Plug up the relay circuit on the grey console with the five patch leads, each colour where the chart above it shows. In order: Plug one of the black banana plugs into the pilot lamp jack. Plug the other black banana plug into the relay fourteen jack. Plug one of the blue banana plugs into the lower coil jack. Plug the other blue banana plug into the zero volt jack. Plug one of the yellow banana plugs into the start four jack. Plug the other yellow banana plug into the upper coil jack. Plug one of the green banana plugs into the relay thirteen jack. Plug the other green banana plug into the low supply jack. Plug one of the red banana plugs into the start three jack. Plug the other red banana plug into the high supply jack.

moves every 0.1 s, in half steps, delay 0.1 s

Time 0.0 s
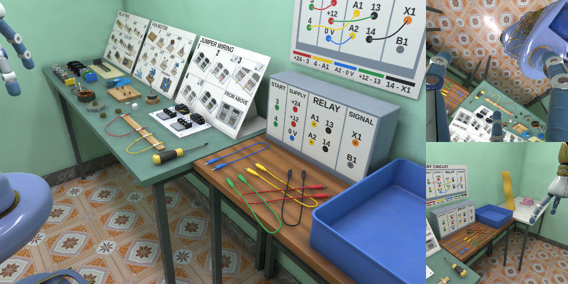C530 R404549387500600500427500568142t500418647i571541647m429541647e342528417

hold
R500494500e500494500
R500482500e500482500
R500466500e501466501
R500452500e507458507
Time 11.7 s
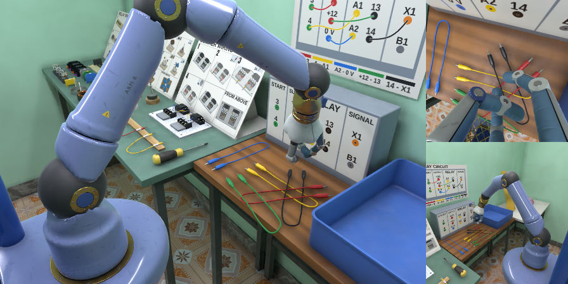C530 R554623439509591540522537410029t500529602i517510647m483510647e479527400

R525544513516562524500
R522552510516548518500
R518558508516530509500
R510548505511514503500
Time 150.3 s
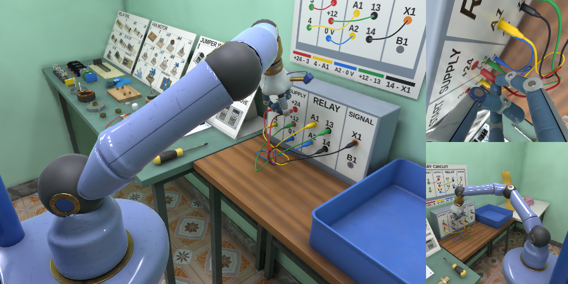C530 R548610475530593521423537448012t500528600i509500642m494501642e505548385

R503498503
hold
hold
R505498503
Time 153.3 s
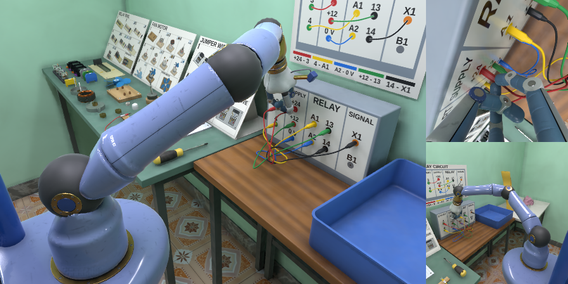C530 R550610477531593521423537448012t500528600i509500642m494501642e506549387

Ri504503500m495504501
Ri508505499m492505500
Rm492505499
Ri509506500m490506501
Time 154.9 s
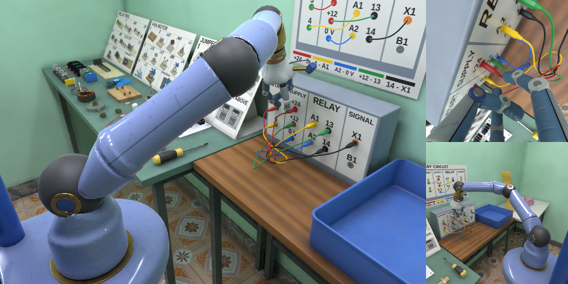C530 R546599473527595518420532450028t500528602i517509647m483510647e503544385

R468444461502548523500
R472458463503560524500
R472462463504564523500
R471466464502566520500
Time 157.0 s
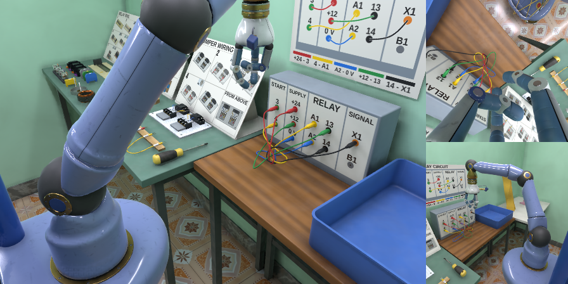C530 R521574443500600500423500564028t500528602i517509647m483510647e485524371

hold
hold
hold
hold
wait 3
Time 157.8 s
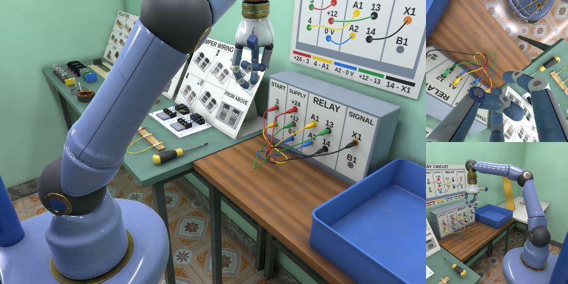C530 R521574443500600500423500564028t500528602i517509647m483510647e485524371

done
